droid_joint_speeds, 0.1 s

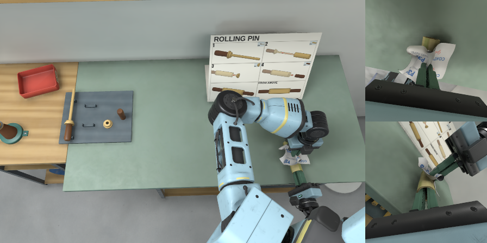R joints 67 7 -115 96 -42 -60 -139, 376 156 40, 71 68 -18, 40 -19 90, 7. L joints 88 46 -95 103 87 -74 -80, 418 197 63, -13 -14 -98, 69 -73 1, 3. Torso joints 490. Base. Camera -76 362 1097, 29 23 -93, 63 -78 0

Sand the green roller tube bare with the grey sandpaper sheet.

[0.03, -0.02, -0.03, 0.00, 0.04, -0.02, -0.11, 0.80, -0.04, -0.01, 0.07, -0.58, 0.14, -0.03, -0.59, 0.94, 0.000, 0.000, 0.000, 0.00]
